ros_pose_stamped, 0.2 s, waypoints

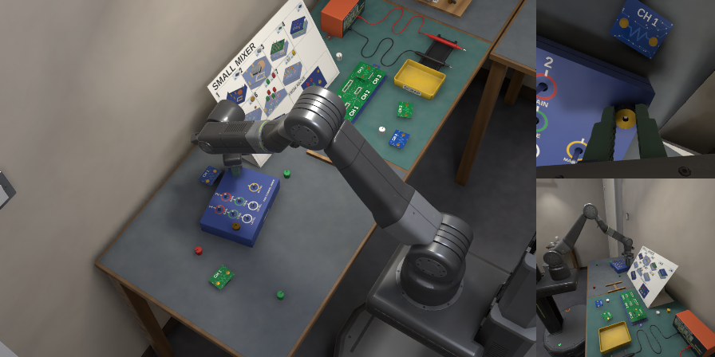R 653 -4 68, -1 0 -100, 63 -78 -1, 19. Base. Camera -75 752 1652, 34 -41 -85, -83 -56 -6
pose: {position: {x: 0.6531, y: -0.0041, z: 0.0685}, orientation: {x: -0.942, y: -0.334, z: 0.003, w: 0.002}}
gripper: {position: 0.0187}
base: {forward: 0.0000, left: 0.0000, turn_left: 0.000}

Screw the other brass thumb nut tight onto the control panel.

pose: {position: {x: 0.6528, y: -0.0045, z: 0.0687}, orientation: {x: -0.982, y: -0.191, z: 0.001, w: -0.003}}
gripper: {position: 0.0127}
base: {forward: -0.0001, left: 0.0000, turn_left: 0.000}
